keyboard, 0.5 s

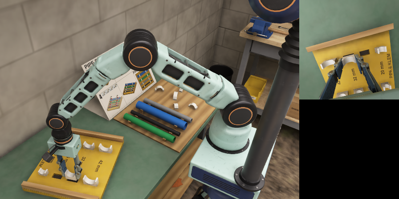R -278 880 679, 0 100 0, -98 0 21, 43. Base. Camera 943, 1 61 79, 100 -2 0

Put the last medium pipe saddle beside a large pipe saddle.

> f8 x9
